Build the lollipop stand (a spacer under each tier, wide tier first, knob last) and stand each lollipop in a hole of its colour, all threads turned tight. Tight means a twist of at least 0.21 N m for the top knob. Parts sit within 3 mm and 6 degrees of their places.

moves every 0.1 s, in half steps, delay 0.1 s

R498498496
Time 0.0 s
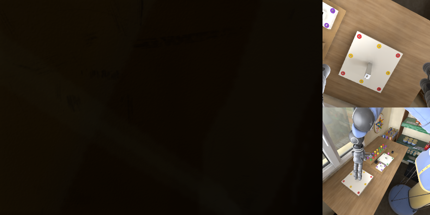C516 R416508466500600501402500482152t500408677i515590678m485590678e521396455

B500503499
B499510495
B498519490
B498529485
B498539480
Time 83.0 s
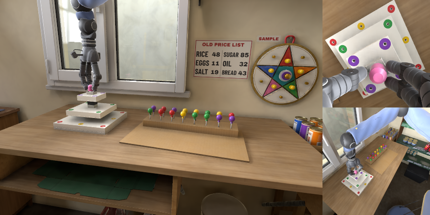C516 R419542488500600500422500563030t500473676i515525678m485526678e502423425

R497498499500402500500
R497496499500404500500
R498496501501410502500e497494499
R498498501501410502500
R498498501500406500500
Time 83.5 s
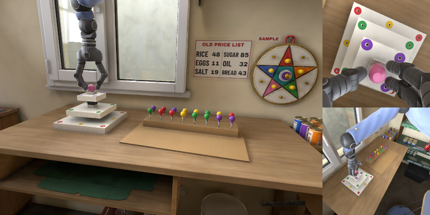C516 R419542488499600500402499480030t500473676i515525678m485526678e498417424

R496496500502402499500e478472498
R496496500503402501500
R495496498501402502500e478470496
R497496499500400500500
R496496500500396500500e470466495
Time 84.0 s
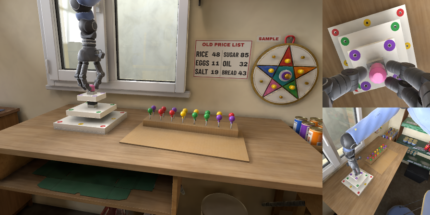C516 R419542488500600500455499411030t500473676i515526678m485526678e494409423

R496498500501396502500
R495498498501396502500
R496496497503396501500e468466495
R496496497502396499500
R495496496502396499500
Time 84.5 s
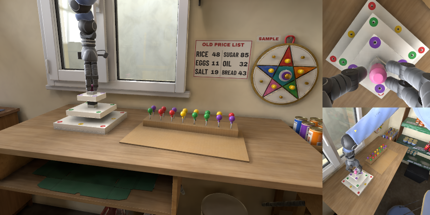C516 R418542489500600500548500412030t500473676i515526678m485526678e486399421

R495498496500396500500e465472494
R498496496501398502500
R495496496501398502500e462470493
R497496495500396500500
R498496496500396500500
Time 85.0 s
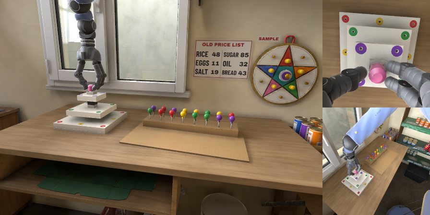C516 R418542488500600500599500489030t500473676i515526678m485526678e476390419

R498498496501396502500
R498498496501398502500e457476491
R500496496500412500500
R498496496500450500500
hold
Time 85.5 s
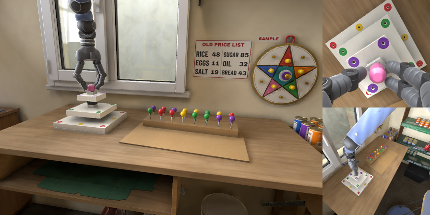C516 R418542487500600500572500569030t500473676i515526678m485526678e464381415

hold
hold
Rt500504500i500496500m500496500
hold
Rt500504500i500496500
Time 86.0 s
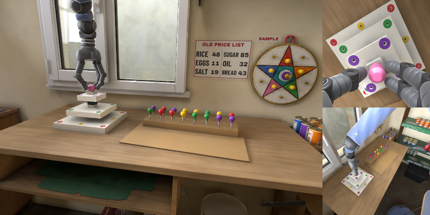C516 R418542487500600500571500571027t500474676i515524678m485525678e464381415

Rt500504500i500496500m500496500
Rt500504500i500495500m500496500
Rt500499500i500501500
Rt500505498i500496499m500497499
Rt500513495i500490496m500492497
Rt500518493i500486495m500488496
Rt500514494i500489496m500491496
R497496499502512499500t500515495m500490497e514514509
R497496499500550500500i500489496e542532516
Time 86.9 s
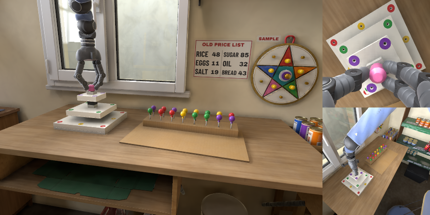C516 R418542487500600500571500570019t500479676i515520678m485520677e464381415

R498498501500586500500i500488496m500489496
R498498501499602498500t500517493i500486495m500487495
R498498501499604498500t500520492i500485495m500485495
R498498501499604498500m500486495
R498498501499606498500t500519492e537540514
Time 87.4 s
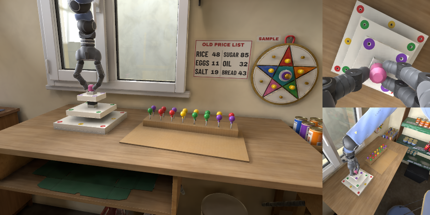C516 R418542488500600500600500506018t500479676i515520678m485520677e476389419

R500498500499604498500
R500498500501604497500
R500498500501604497500e532542513
R500498500500604500500t500518493i500486495m500487495
R500498500500604500500e526540511
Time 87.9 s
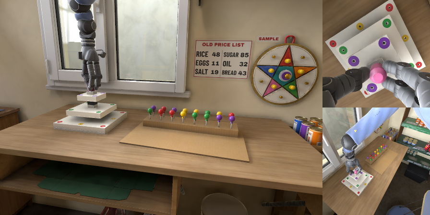C516 R418542489500600500561500421018t500479676i515520678m485520677e486399421

R502498499499604498500
R499498498499604498500
R499498498499604498500e524542510
R501500497500602500500
R500500496500600500500e518536508
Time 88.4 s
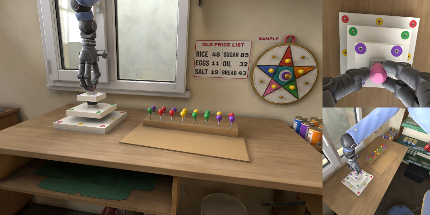C516 R419542489500600500470500405018t500479676i515520678m485520678e494409423

R500498496497600499500
R498500496497600499500
R498500496499600498500e515538508
R497498495500598500500
R497500495500598500500e513534507
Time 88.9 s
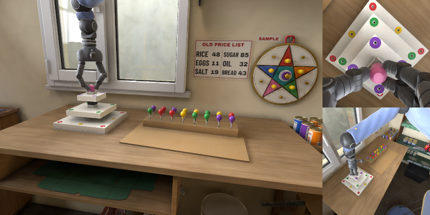C516 R419542488500600500406500467018t500480676i515520678m485520677e499418425

R497500495499598498500
R495500496499600498500e508532507
R495500496500600500500
R495500496500600500500
R496500497500598500500e507530505
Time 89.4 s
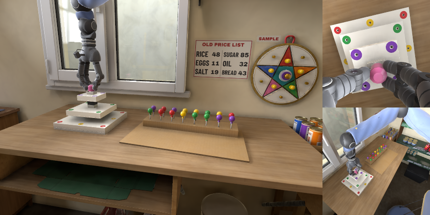C516 R419542487500600500417500555018t500480676i515520678m485520677e503426426

R495500498500598500500
R495500498499600498500
R495500498500600500500e506532506
R495500498500590500500t500512496i500490497m500490497
R496500497500554500500t500504499i500497499m500497499
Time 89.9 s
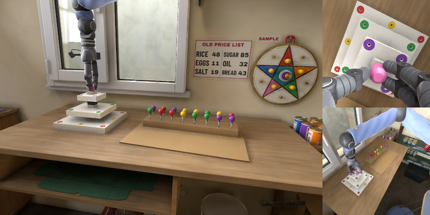C516 R418542487500600500493500600018t500480676i515520678m485520677e505434427

Rt500499500i500501500m500501500
R497500499500502500500t500498500i500502500m500502500
Rt500497500i500503500m500503500
Rt500497500i500503500m500504500
Rt500497500i500503500
